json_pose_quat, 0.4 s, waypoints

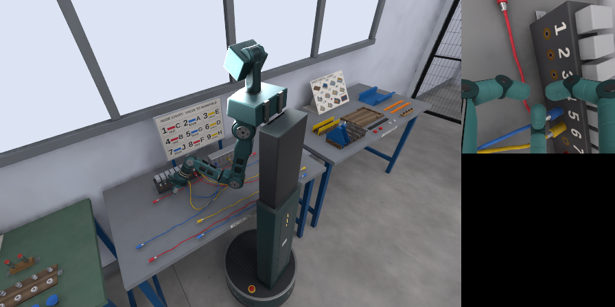R 456 234 73, 65 10 -75, 50 -80 33, 21, tips 0 -19 137, 16 9 137, -16 9 137. Base. Camera -491 653 1030, 57 -55 -62, -73 -68 -8
{"arm": {"position": [0.456, 0.234, 0.073], "rotation": [0.063, 0.883, 0.310, 0.345], "gripper": 0.021, "thumb": [0.000, -0.019, 0.137], "index": [0.016, 0.009, 0.137], "middle": [-0.016, 0.009, 0.137]}, "base": [0.000, 0.000, 0.000]}

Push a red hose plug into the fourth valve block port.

{"arm": {"position": [0.466, 0.278, 0.066], "rotation": [-0.008, 0.808, 0.497, 0.316], "thumb": [0.000, -0.019, 0.136]}}
